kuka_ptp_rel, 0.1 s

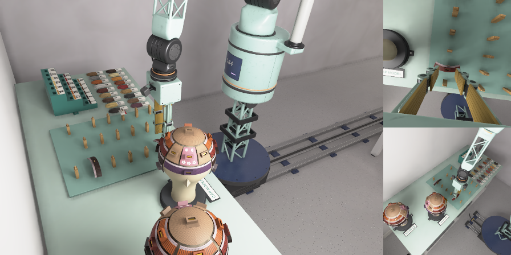R joints -23 53 118 1 10 22, 643 257 100, 0 0 -100, 1 -100 0, 52. Torso joints 227. Camera 1040 1067 788, -44 -68 -59, -87 49 8

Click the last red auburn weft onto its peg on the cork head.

PTP_REL {A1 0.01, A2 0.59, A3 -0.05, A4 0.07, A5 -0.60, A6 -0.08}
